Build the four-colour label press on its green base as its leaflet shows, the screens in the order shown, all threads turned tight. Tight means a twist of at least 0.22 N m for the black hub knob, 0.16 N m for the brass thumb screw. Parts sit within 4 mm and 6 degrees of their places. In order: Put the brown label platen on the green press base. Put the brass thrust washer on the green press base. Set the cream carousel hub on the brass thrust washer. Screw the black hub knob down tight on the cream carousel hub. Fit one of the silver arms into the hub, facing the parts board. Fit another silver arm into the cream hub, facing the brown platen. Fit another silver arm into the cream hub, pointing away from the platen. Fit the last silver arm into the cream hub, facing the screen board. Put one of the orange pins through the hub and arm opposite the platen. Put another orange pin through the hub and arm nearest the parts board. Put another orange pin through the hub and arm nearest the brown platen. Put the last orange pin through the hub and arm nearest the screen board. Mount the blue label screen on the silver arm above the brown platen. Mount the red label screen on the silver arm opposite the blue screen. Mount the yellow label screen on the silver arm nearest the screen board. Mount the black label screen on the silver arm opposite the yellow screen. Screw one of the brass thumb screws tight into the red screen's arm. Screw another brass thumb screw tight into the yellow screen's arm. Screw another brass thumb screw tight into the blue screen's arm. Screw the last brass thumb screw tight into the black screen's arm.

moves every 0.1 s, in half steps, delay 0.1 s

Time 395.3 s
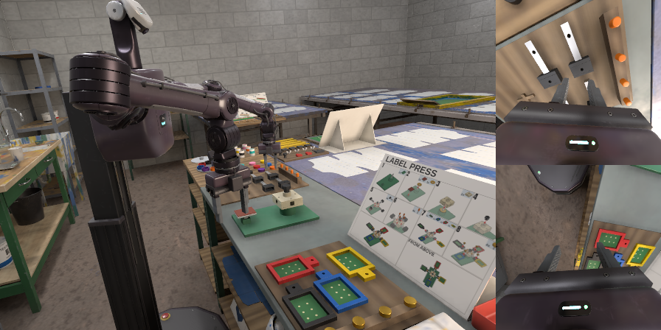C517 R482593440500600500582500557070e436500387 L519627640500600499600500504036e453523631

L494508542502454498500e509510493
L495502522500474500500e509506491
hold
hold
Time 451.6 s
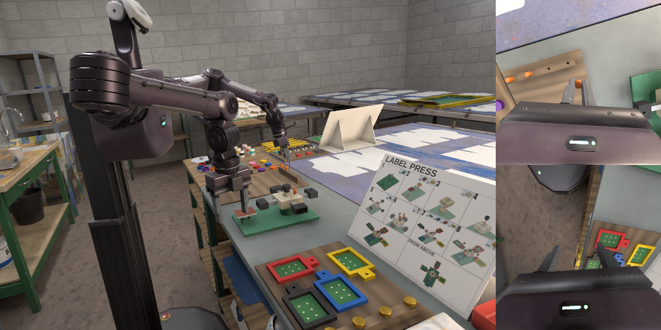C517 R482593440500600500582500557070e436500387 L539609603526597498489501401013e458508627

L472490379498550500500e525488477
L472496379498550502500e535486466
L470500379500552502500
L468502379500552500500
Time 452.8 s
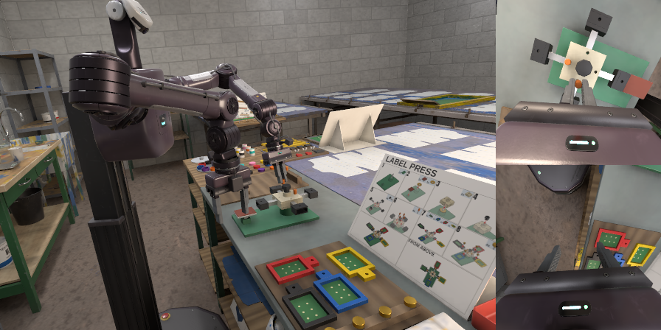C517 R482594440500600500582500557070e436500387 L525611542514597479416500446013e475505608

hold
hold
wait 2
L497500504
hold
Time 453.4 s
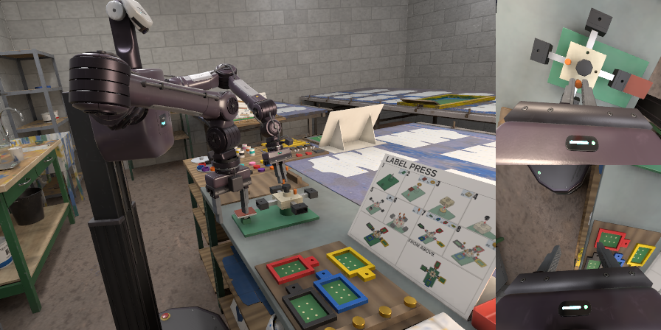C517 R482594440500600500582500557070e436500387 L525611542514597478416500446013e475505608

hold
L498498502
hold
L498500502
L498502502
L498506502
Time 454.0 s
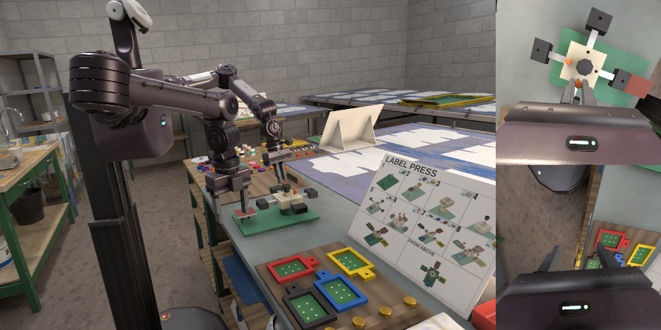C517 R482594440500600500582500557070e436500387 L525611542514597478416500446013e475506608

L498510502498500498500
L498516502
L498522502
L498526500500500500500
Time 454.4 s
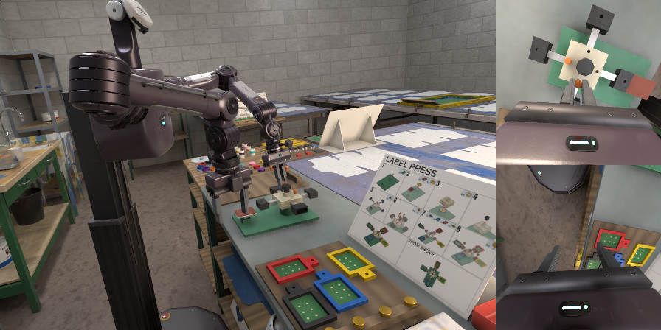C517 R482594440500600500582500557070e436500387 L525614543515596478416500446013e475507608

L498526500
L498522502
L498516502
L498508502
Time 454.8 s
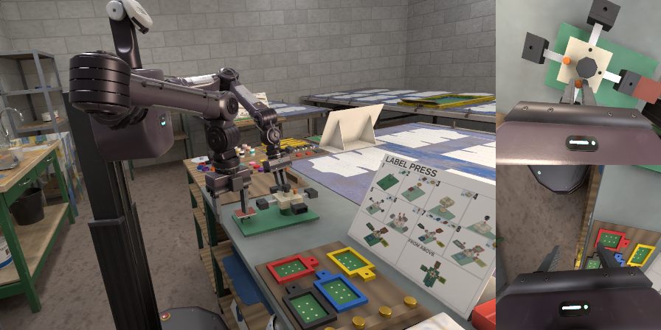C517 R482594440500600500582500557070e436500387 L525619542514596478416500446013e476510607

L498504502
hold
hold
hold
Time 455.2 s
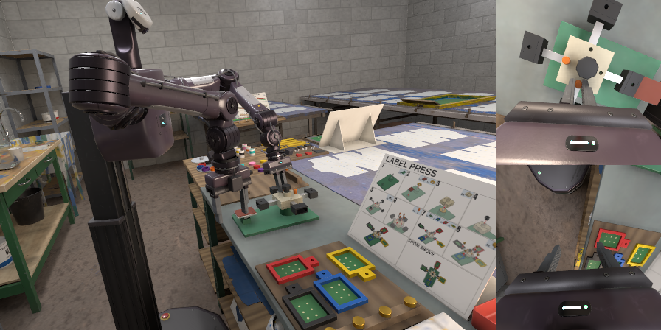C517 R482594440500600500582500557070e436500387 L525621542515596478416500446013e476511607

L498500502500500500511
hold
hold
hold
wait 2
